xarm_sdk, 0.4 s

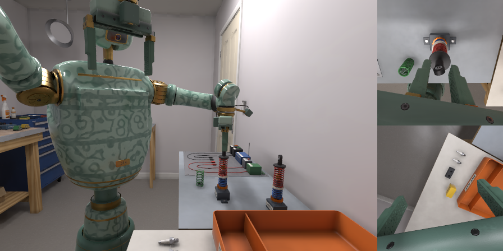R 451 -169 1304, 0 0 -100, 11 99 0, 110. L 435 263 1062, 1 1 -100, 52 -85 0, 29. Base. Camera 856 -404 1242, -67 73 -13, 73 68 3
right.set_servo_cartesian([450.8, -169.3, 1303.7, -180.0, -0.1, 173.5])
right.set_gripper_position(850)
left.set_servo_cartesian([434.9, 263.0, 1062.1, -179.7, -0.8, 31.6])
left.set_gripper_position(223)
base.move(0.0, 0.0, 0.0)

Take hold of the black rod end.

right.set_servo_cartesian([450.6, -169.3, 1303.8, -180.0, -0.1, 173.5])
left.set_servo_cartesian([434.7, 262.4, 1061.7, -180.0, -0.4, 85.7])
base.move(-0.1, 0.0, 0.0)
